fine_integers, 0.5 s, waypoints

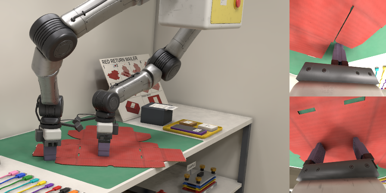R 260 171 15, 0 0 -100, 61 -80 0, 80. L 346 354 12, 0 0 -100, -80 60 0, 0. Camera -702 1506 546, 51 -84 -20, -85 -53 7
25994,17127,1502,-29757,-10056,-24,8017,34587,35355,1205,-14075,28060,-48,0

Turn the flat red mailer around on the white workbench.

25136,16086,1202,-28284,-13672,-6,8000,28646,36041,1008,-17524,26128,43,0
